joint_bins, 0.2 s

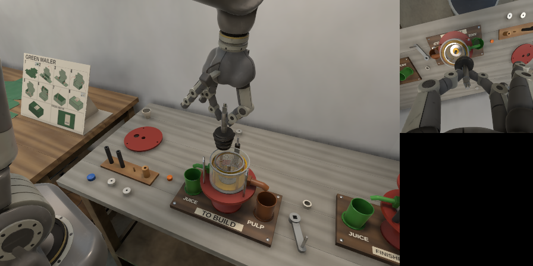R joints 0 9 -19 100 -17 86 -137, 522 -126 322, 1 8 -100, 1 100 8, 9, tips 0 -19 175, 30 108 171, 0 14 178, -30 95 177. Torso joints 704. Base. Camera 98 -404 658, 60 51 -61, 63 -77 -3

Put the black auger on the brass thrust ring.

135 128 124 134 131 122 119 0 128 128 128 128 128 128 128 128 128 128 128 128 128 128 128 128
